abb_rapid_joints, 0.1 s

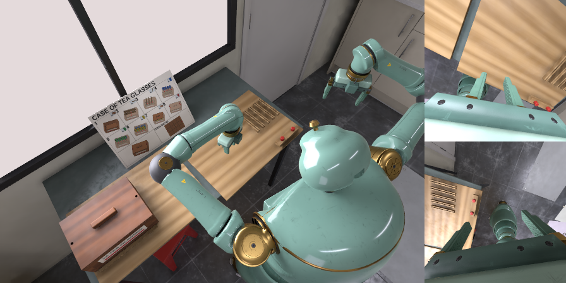R joints 140 78 -97 122 -124 147 -143, 341 -361 317, 1 0 -100, -74 -67 -1, 110. L joints 115 26 -101 107 133 -99 137, 443 77 177, 0 0 -100, 47 -88 0, 38. Torso joints 302. Base. Camera 7 353 1066, 48 -22 -85, -48 -87 -5
T_ROB_R: MoveAbsJ [140.1,77.7,-97.4,121.7,-123.8,147.4,-143.2], vmax, fine, tool0;
T_ROB_R: g_MoveTo 110.0;
T_ROB_L: MoveAbsJ [114.8,25.7,-100.9,106.5,133.1,-99.3,137.1], vmax, fine, tool0;
T_ROB_L: g_MoveTo 37.7;
Set_torso [302.1];
Set_base [0.0,0.0,0.0];

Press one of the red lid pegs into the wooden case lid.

T_ROB_R: MoveAbsJ [140.0,77.7,-97.3,121.7,-123.7,147.3,-143.2], vmax, fine, tool0;
T_ROB_L: MoveAbsJ [112.6,16.4,-99.5,100.0,132.7,-98.9,133.0], vmax, fine, tool0;
Set_base [0.0,0.1,0.0];
